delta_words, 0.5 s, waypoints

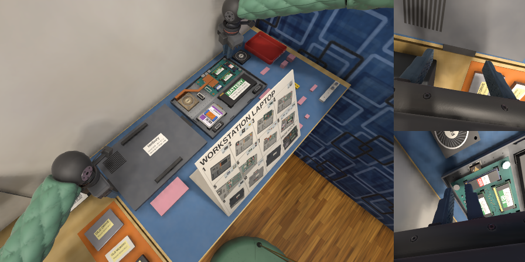R 116 724 718, -2 100 1, 53 1 -85, 19. L -320 726 145, 0 100 0, 71 0 -70, 80. Base. Camera 793, -2 90 43, 100 2 0

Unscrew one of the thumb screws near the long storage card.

R left 8 down 17 away 3 tipaway 1 L right 1 tipaway 0 B500500501
